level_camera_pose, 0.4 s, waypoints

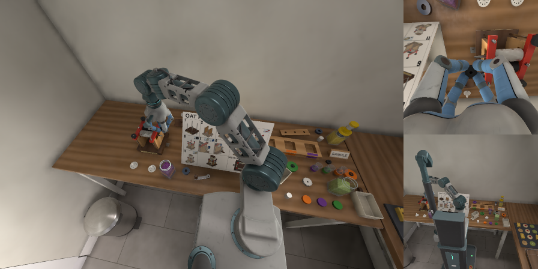R -200 582 448, -2 100 -2, -55 0 84, 18, tips 0 -18 157, 18 0 157, 0 19 157, -19 0 156. Base. Head 10 55. Camera 767, 0 82 57, 100 0 0
R450646362498600498445500584018t500500500i500500500m500500500r500500500 B500500500 E500500

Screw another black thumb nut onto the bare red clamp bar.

R441645380498600499428499570004t500513494i480500489m500479489r517500491
